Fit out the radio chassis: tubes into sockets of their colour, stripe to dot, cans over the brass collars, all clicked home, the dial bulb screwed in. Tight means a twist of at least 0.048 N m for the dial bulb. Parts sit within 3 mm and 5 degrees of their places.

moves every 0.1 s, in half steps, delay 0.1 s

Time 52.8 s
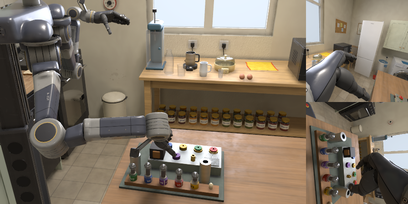C525 R512650474550583525455500589030t515515625i515578626m507543574r490540566l478539560e427610431 L458571630567555450427538443096t515512623i521394624m504394625r487393622l472396602e389630638

R516514500500510500500
R532530501500518498500
R550546503500526498500e518514516
R564556503500532498500e524516523
R568560503500534496500e525522529
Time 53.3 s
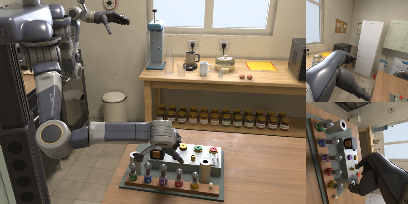C525 R522658474554583517470500595030t515515625i515578626m507543574r490540566l478539560e430613433 L458571630567555450427538443096t515512623i521394624m504394625r487393622l472396602e389630638

R564558503500534496500e525522529
R550546503500528496500e521516524
R534530504500518496500
R516514500498510498500
hold
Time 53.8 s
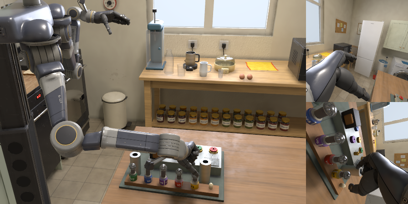C525 R537670474558581504493500600030t515515625i515578626m507543574r490540566l478539560e436617440 L458571630567555450427538443096t515512623i521394624m504394625r487393622l472396602e389630637

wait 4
R498498502
hold
hold
R498500502t500502500i500499500
R498512502t500507500i500495500
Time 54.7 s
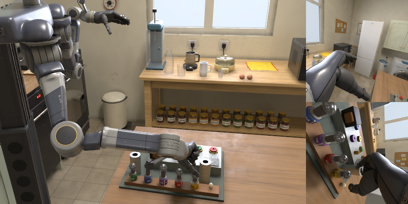C525 R537671474559581503494501600030t515515625i515578626m507543574r490540566l478539560e436617440 L458571630567555450427538443096t515512623i521394624m504394625r487393622l472396602e389630637

R498526500
R498534500t500506500i500495500
R498536500t500505500i500494500
R498530502t500505500
R498522502t500505500i500494500
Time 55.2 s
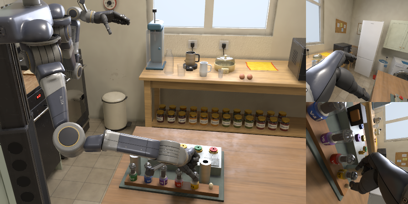C525 R537678474559581503494500600020t515523625i515572626m507543574r490540566l478539560e437620443 L458571630567555450427538443096t515512623i521394624m504394625r487393622l472396602e389630637

Rt500505500i500494500
R498502500t500506500i500494500
Rt500503499i500497499
Rt501508498i501493498m500500499r500500498l500500499
Rt501512496i502489496m500500497r500500497l501500497
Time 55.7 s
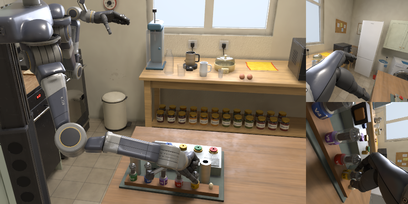C525 R537681474559581503494500600013t515527625i515567626m507543574r490540566l478539560e437621444 L458571630567555450427538443096t515512623i521394624m504394625r487393622l472396602e389630637

R498498500i502488497
Rt501513497i501488497m500500497r500500497l501501497
Ri501488497m500500497r500500497l501501497
Rm500500497r500500497
Rm500500497r500500497l500500498
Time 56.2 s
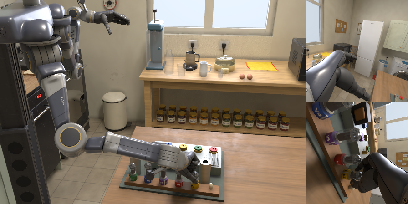C525 R537681474559581503494501600012t515528624i515566625m507543570r490540562l479540556e437621444 L458571630567555450427538443096t515512623i521394624m504394625r487393622l472396602e389630637

R498496500m500500497r500500497l500500498
R498482500
R498466500500504500500m500500497r500501498l500501498e494490485
R498458504500516500500e480494480
R497458508500530500500e470500483
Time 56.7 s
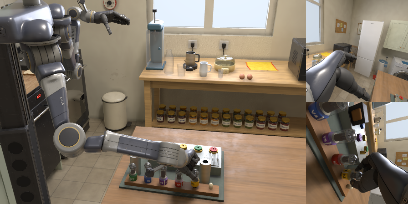C525 R537677474559581502495501600012t515528625i515566625m507543566r490540558l479540553e436620443 L458571630567555450427538443096t515512623i521394624m504394625r487393622l472396602e389630637

R496460514500536500500m500501498r499501499l500501499e469500487
R496460520500536500500e477498489
R495464528502536500500e485498492
R497470532502538500500m500501499r500501499e492502499
R496474536500538500500e497514512
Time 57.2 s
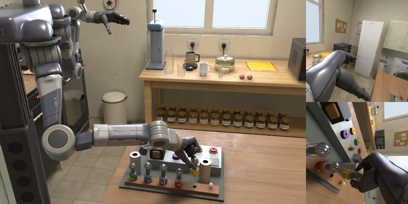C525 R536667478556581484527501596012t515528625i515566625m507544563r490541557l478542551e429619439 L458571630567555450427538443096t515512623i521394624m504394625r487393622l472396602e389630638

R496478538500538500500
R496482540500538500500
R495486542500538500500
R496488540500538500500
R496490540500538498500
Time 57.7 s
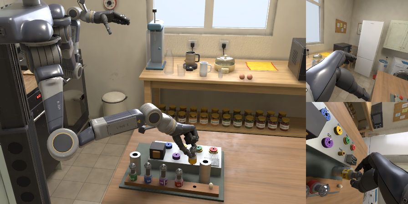C525 R535661488547581465559500581013t515528625i515566625m507545562r490542556l478542551e430627448 L458571630567555450427538443096t515512623i521394624m504394625r487393622l472396602e389630638

R496494540498538498500
R496494540498538500500
R496496540500538500500
R497498542500536500500
R497498542500536500500
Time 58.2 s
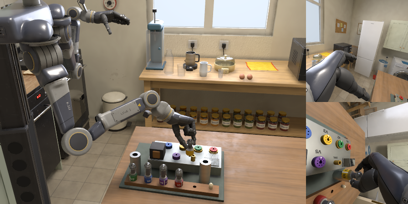C525 R534660499532581451584500554013t515528625i515566625m507545562r490542556l478542551e436633463 L458571630567555450427538443096t515512623i521394624m504394625r487393622l472396602e389630638

R498498540500538500500
R498500540498538500500
R495500542498536500500
R496498540500536500500
R498500540500536500500
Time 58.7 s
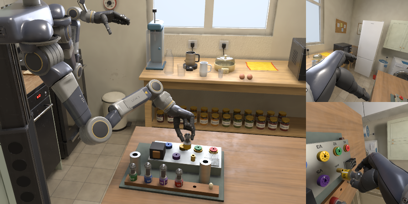C525 R533660511512581442598501522013t515528625i515566625m507545562r490542556l478542551e450630476 L458571630567555450427538443096t515512623i521394624m504394625r487393622l472396602e389630638

R498500540500536500500
R498500540500536500500
R498502540500536500500
R496502538500536500500
R497506532500532498500
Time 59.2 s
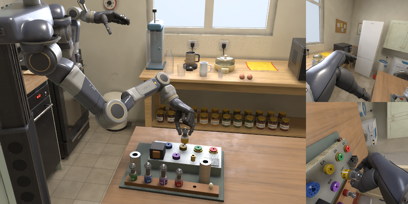C525 R532660522491581442599501486013t515528625i515566625m507545562r490542556l478542551e462622493 L458571630567555450427538443096t515512623i521394624m504394625r487393622l472396602e389630638

R497512524502526498500
R497508512502514500500
R498502500500504500500
R498500496
hold
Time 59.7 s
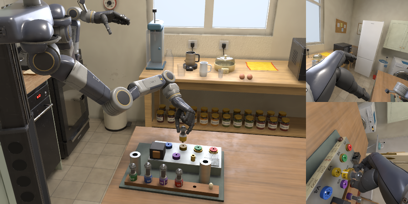C525 R531662528480581445594500467013t515528625i515566625m507545562r490542556l478542551e465617505 L458571631567555450427538443096t515512623i521394624m504394625r487393622l472396602e389630638

hold
R500506496502502500500
R500514496502504500500
R500514496
R498512498
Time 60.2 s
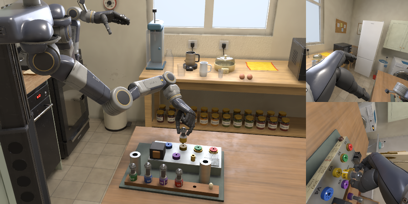C525 R532664528479581446594501466013t515528625i515566625m507545562r490542556l478542551e465617505 L458571631567555450427538443096t515512623i521394624m504394625r487393622l472396602e389630638

R498512498
R498514498
R498512498
R498512496
R498508496
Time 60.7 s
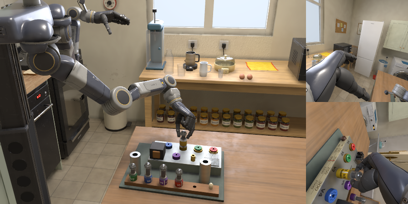C525 R532668528479581446594501466013t515528625i515566625m507545562r490542556l478542551e465617506 L458571631567555450427538443096t515512623i521394624m504394625r487393622l472396602e389630638

R496504498
R496502498
hold
hold
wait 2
R499500494
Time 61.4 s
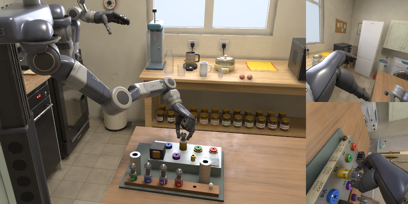C525 R532669528480581446594501466013t515528625i515566625m507545562r490542556l478542551e464617507 L458571631567555450427538443096t515512623i521394624m504394625r487393622l472396602e389630638

hold
R496500496
hold
hold
Rt500510498i502490498r500501499
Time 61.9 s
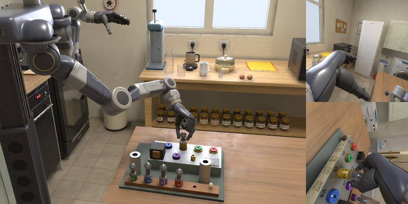C525 R532669528480581446594501466013t515528625i515566625m507545562r490542556l478542551e464618506 L458571631567555450427538443096t515512623i521394624m504394625r487393622l472396602e389630638

Rt500504499i501496499r500501500
R498502496t500499500i500501500r500499500
Rt500498500i499502500r500499500
Rt501497500i500503500
Rt500496500i500504500
